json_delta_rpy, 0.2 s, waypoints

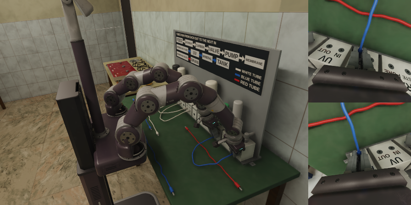R 552 -278 58, 30 20 -93, 0 98 21, 13. L 552 -117 58, 30 -19 -93, -1 98 -20, 13. Base. Camera -22 -866 759, 26 85 -46, 94 -33 -9

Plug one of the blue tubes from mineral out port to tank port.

{"right": {"position": {"x": -1.3, "y": 1.0, "z": -2.4}, "rotation": {"roll": -0.1, "pitch": 0.7, "yaw": -0.1}, "grip": 0.00}, "left": {"position": {"x": -2.8, "y": -0.1, "z": -0.4}, "rotation": {"roll": 0.1, "pitch": 0.4, "yaw": 0.1}, "grip": 0.00}, "base": {"forward": -0.3, "left": 0.0, "turn_left": 0.0}}
